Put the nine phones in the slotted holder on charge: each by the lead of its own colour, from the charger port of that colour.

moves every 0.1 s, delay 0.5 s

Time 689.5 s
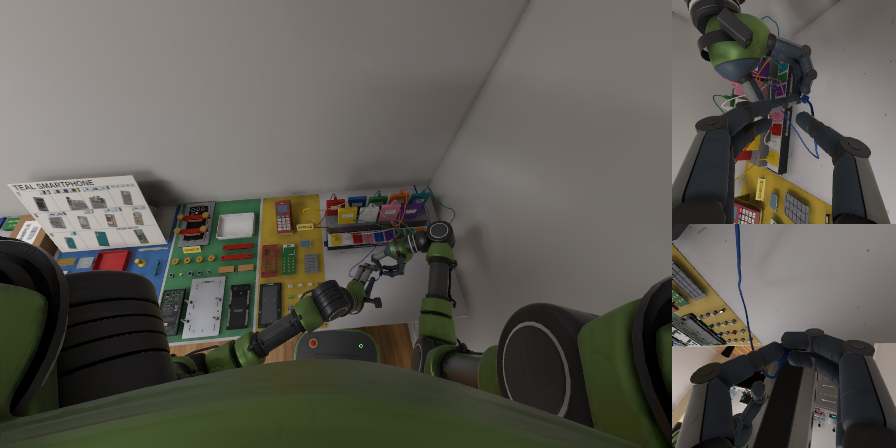C562 R538704316457584468589534469001t500491630i512506630m488511631e555653246 L528690307555549568508578438026t500522646i512479646m488479647e422649237 E503562

hold
hold
hold
hold
hold
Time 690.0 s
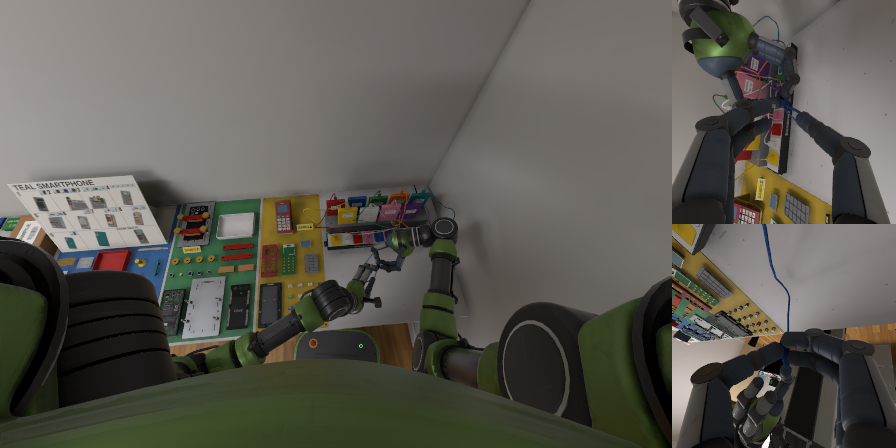C562 R536699319446577466581537455000t500491630i512506630m488510631e556653248 L528690307555549568508578438026t500522646i512479646m488479647e422649237 E503562

R500500498
hold
hold
hold
hold
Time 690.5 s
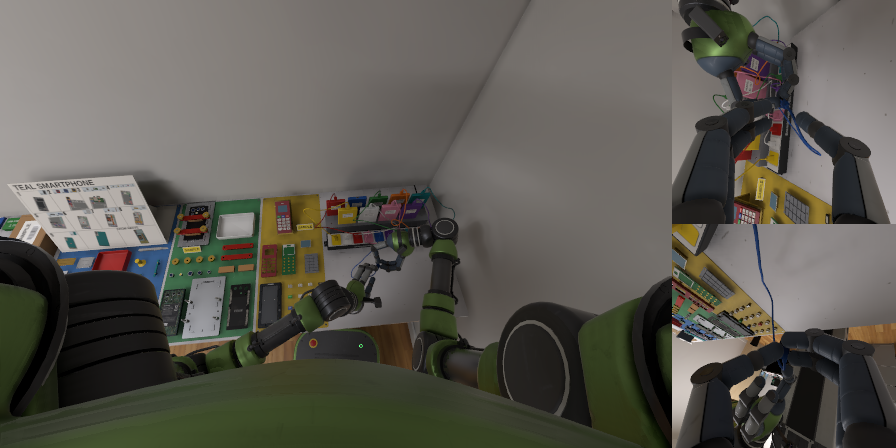C562 R536699319446577466581537455000t500491630i512506630m488510631e556653248 L528690307555549568508578438026t500522646i512479646m488479647e422649237 E503562

hold
hold
hold
hold
hold
